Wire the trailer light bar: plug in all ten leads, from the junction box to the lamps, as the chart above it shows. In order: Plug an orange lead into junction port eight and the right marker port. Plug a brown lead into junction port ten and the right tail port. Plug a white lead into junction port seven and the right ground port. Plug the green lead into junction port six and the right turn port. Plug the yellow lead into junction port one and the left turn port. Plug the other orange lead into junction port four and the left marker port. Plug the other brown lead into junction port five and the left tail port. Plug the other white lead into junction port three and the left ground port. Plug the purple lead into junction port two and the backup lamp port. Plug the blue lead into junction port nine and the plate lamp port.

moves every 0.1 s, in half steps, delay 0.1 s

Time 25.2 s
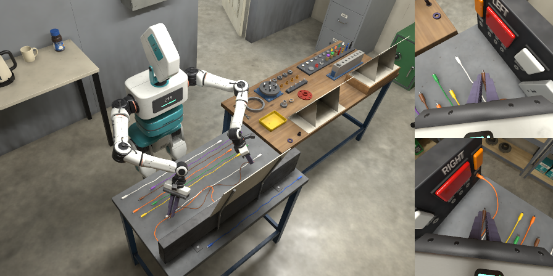C548 R475918482483586453406501534010e413840522 L584919570546589495513488402010e569839644

R499490492500466500500 L424492435490534503500
R499492489500466500500 L423494433492534501500
R499496489502464501500 L421496432492534501500
R499500489500464500500 L419500431492536501500
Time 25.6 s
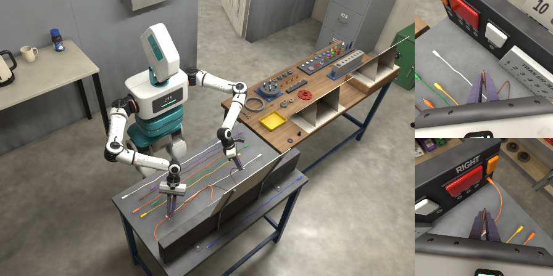C548 R475916480496587450400500508010e404838521 L567917556542588478487482403010e566840637

R500500487500466500500 L419502431492536501500
R503500487500466500500 L421502429490534503500
R503502487500466500500 L420502427490534503500e474504462
R502504484500466500500 L422502425492534501500
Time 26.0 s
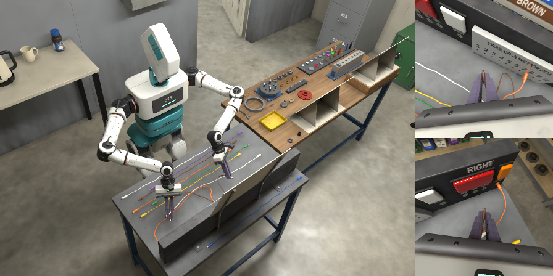C548 R475916477510586451402500481010e396838522 L550917540533587462462476411010e561841629

R504506482500466500500 L422504425492534501500
R508508481500466500500 L424508422490534503500
R510510477498468499500 L428512420490532503500
R513516474498470499500 L435514418492530501500
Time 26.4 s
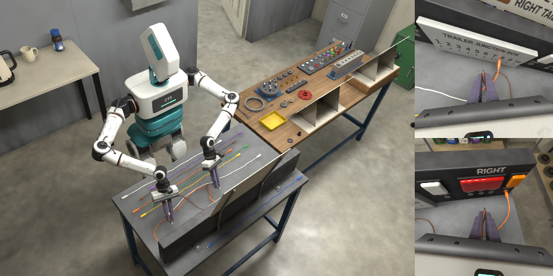C548 R476918473522587455410500456010e391839522 L532919523520584450441470425010e552845619

R514522470500474500500 L442518418492528501500
R520524468500478500500 L458522424493522502500
R523526467500484500500 L477528433494514501500
R522528469500492500500 L494526447496508499500
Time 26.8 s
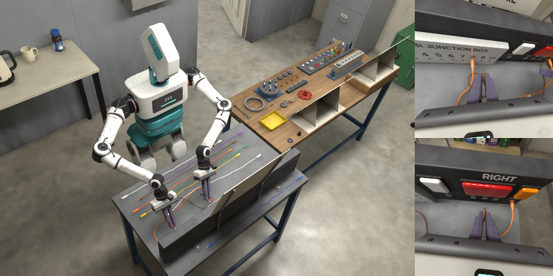C548 R480923466530587460420500440010e395842522 L521923505510582444428467439010e541851610

R520524472500496500500 L504522460497504500500
R512512484 L507512478
hold
L500500500
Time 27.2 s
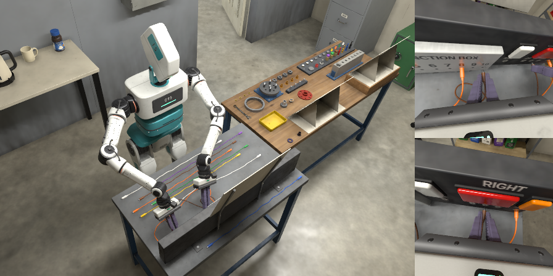C548 R483927461531587461422500438010e399845521 L521927498508581442427466441010e535854607

R500500500
hold
hold
hold
